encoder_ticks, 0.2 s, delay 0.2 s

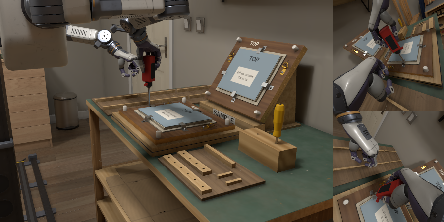R joints 92 5 -103 99 54 -64 70, 487 141 222, 2 -5 -100, 82 58 -1, 35, tips 14 21 124, 20 72 125, 3 72 125, -13 71 121, -27 68 110. L joints 17 73 -35 112 100 -36 -36, 470 270 161, 9 -24 -97, -63 74 -24, 5, tips 17 -33 106, 18 -61 108, 6 -43 74, -9 -40 65, -22 -39 59. Torso joints 821. Base. Camera -81 -1177 493, 43 85 -30, 89 -45 0
3095,2103,881,3180,2662,1316,2849,35,14,21,124,20,72,125,3,72,125,-13,71,121,-27,68,110,2241,2884,1652,3320,3188,1636,1643,5,17,-33,106,18,-61,108,6,-43,74,-9,-40,65,-22,-39,59,821,0,0,2048

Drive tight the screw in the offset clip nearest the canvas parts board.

3096,2111,881,3185,2663,1317,2846,20,18,68,103,20,45,116,5,60,121,-12,62,119,-27,68,110,2240,2884,1652,3321,3187,1637,1643,5,17,-33,105,18,-61,108,6,-43,73,-9,-40,66,-22,-39,59,821,0,0,2048
